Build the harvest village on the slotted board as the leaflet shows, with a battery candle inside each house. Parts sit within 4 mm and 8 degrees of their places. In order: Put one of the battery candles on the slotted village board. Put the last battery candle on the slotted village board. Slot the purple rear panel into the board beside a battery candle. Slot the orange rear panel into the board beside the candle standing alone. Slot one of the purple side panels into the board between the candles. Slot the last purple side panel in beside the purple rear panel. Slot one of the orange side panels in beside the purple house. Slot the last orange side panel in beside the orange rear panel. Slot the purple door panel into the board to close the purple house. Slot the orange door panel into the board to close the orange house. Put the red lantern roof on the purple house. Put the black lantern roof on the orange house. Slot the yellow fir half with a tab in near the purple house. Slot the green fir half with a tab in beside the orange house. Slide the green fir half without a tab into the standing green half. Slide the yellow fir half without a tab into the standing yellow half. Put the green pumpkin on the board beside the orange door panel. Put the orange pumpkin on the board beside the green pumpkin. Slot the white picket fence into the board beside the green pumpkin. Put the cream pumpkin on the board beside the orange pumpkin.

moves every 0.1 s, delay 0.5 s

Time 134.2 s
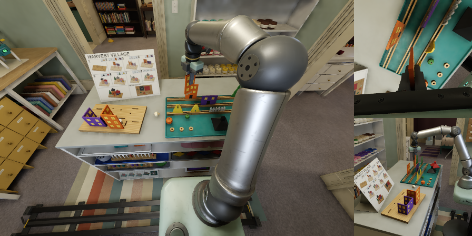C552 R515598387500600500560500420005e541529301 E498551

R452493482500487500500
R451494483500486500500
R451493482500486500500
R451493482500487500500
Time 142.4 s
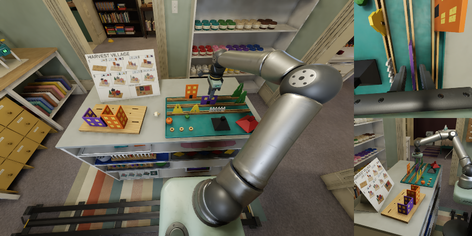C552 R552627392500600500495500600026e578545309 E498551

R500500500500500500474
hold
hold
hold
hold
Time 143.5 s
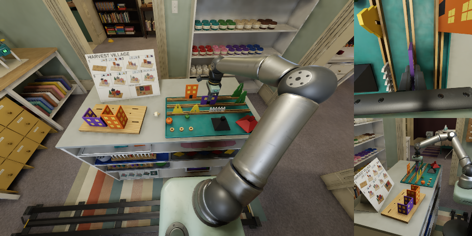C552 R552633392500600500495500600005e579547310 E498551

R451488489500502500500
R448491489e480494503
R448492489500502500500e481496505
R449492488
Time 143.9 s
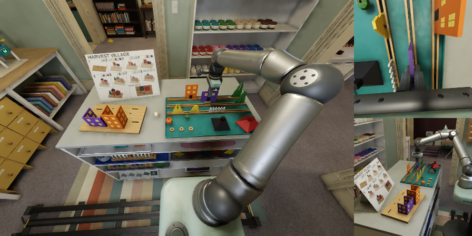C552 R548623392500600500495500600005e576544308 E498551

R449491488500502501500
R449491489
R449492489499501500500
R449492489500502500500
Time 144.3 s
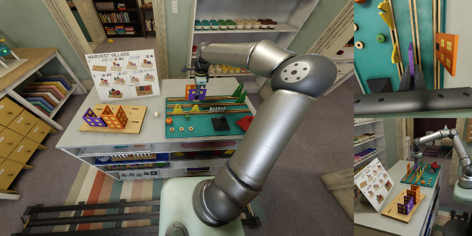C552 R527616387500600500497500600005e567539308 E498551

R449491489500502500500
R449491489500502500500e475505512
R448492489
R449492489500501500500
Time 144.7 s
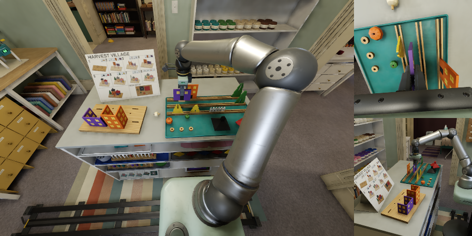C552 R504613382500600500501500600005e557537310 E498551

R451492489500502501500
R460494492
R472495494500501500500
R486497497
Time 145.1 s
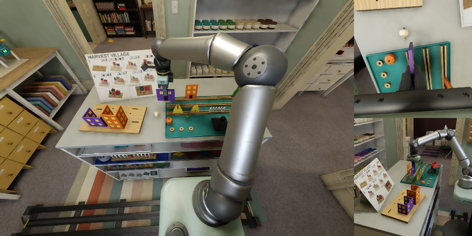C552 R481609377500600500504500600005e545538314 E498551

R496499499
hold
hold
B500501500
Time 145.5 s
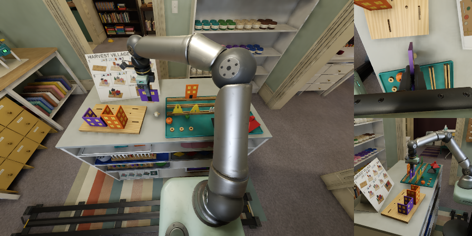C552 R460605372500600500506500600005e533541319 E498551

B500507500
B499518500
B499530500
B500541500
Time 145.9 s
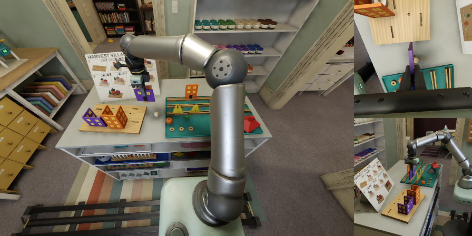C552 R457605371500600500506500600005e530541319 E498551

B499550500
B498556500
B499560500
B499563499
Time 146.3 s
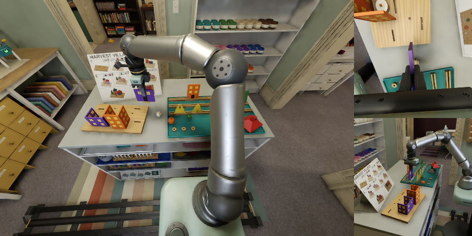C552 R457605371500600500506500600005e532541319 E498551

B498562499
B499559500
B499553500
B499546500
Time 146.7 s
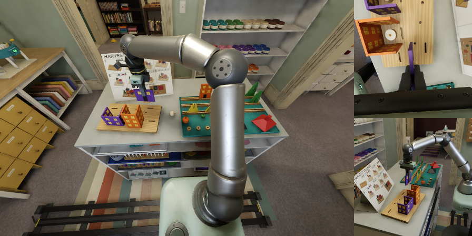C552 R457605371500600500506500600005e534541319 E498551

B500536500
B499525500
B499513500
hold
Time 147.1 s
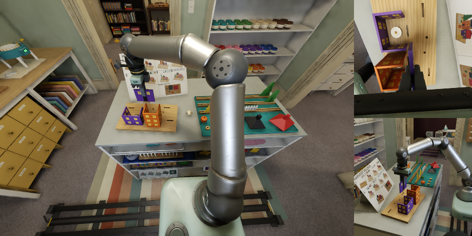C552 R457605371500600500506500600005e533541319 E498551

hold
hold
hold
hold
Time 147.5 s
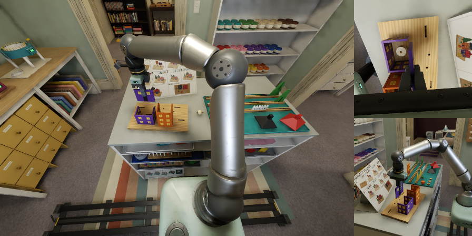C552 R457605372500600500506500600005e531541319 E498551

hold
R499515500
R498531500
R498540500
R500541499
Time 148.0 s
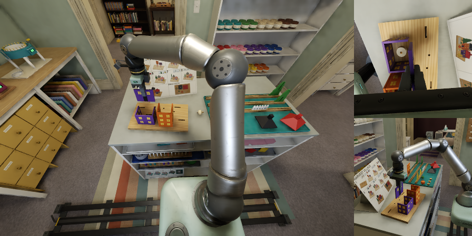C552 R457605371500600500506500600005e530541319 E498551

R500534500
R500524500
R500512500
hold
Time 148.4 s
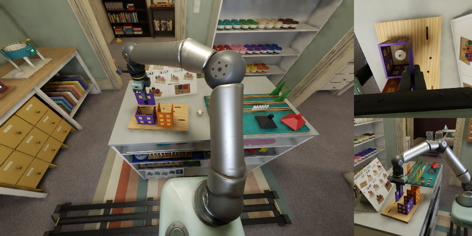C552 R456614371500600500506500600005e530542320 E498551

hold
hold
hold
hold
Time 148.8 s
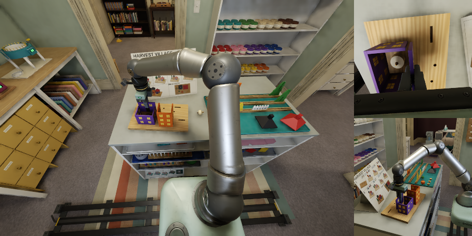C552 R456627371500600500506500600005e530545324 E498551

R501500500
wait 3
R500501497500499500500
R499502495
R499502497
R499502499
R500504500
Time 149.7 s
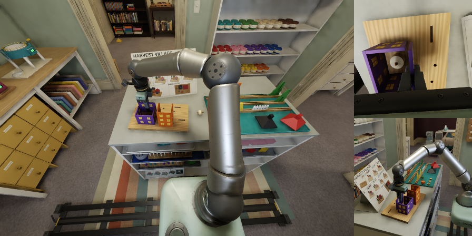C552 R456627371500600500506500600005e530546324 E498551

R500506500
R500509500e502504505
R500510500
R500507500
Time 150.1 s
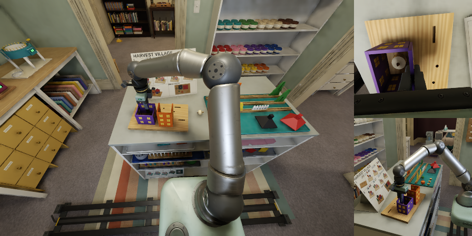C552 R456628370500600500505500600005e530545324 E498551

hold
hold
R500501500500500500510
hold
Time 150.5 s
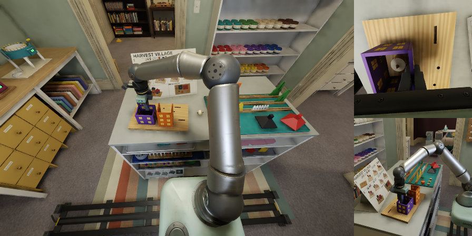C552 R456631370500600500505500600005e530546325 E498551

hold
hold
R500497500
R500483500
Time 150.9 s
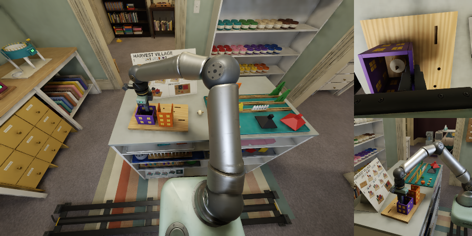C552 R456632370500600500505500600005e530547326 E498551

R502468501
R508459502
R517458505500500500511
R531469509500499500500
R543483513e527493490
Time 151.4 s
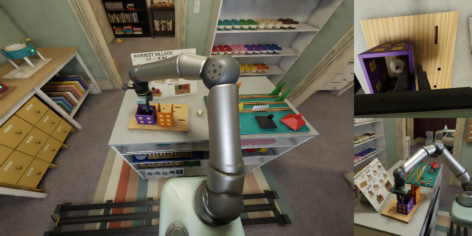C552 R456632370500600500505500600015e530547325 E498551

R549492515499499500500
R550495515
R549496515500499500500
R550496515500498500500
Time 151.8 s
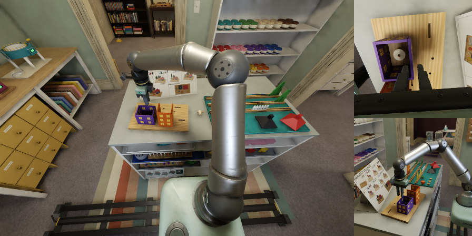C552 R460616371500600500505500600026e533541320 E498551

R550496516
R550496515500499499500
R549496515e522501495
R549495515500499500500e522503497
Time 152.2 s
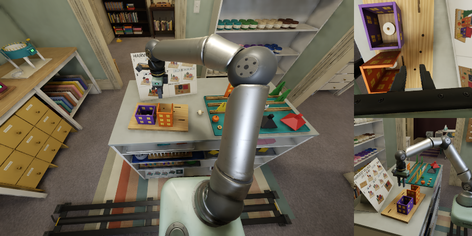C552 R480610377499600500504500600026e545538315 E498551

R550496516500499500500e520504497
R550496515500499500500e519505498
R550496515500499500500e518506499
R550496515e517507500
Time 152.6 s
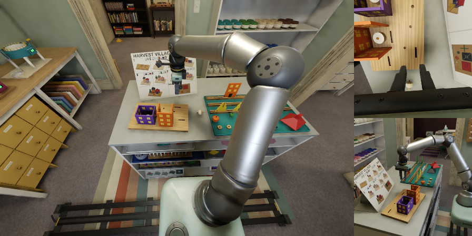C552 R503608384500600500502500600026e554537311 E498551

R549496515500499499500e517509502
R549496515500498499500
R549496515
R550496515500499500500
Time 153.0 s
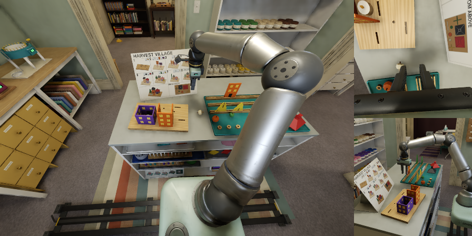C552 R525607391499600500500500600026e564539310 E498551

R550496515
R550496515501499500500
R548496515
R549497515500499499500e511522516
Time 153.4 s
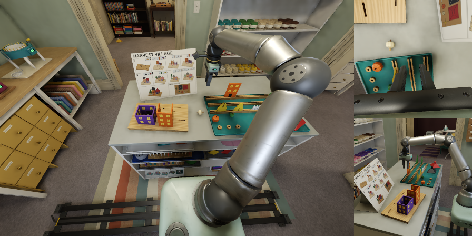C552 R547605397500600500498500600026e571543311 E498551

R548500515
R545505514500499500500
R529514509
R511522504
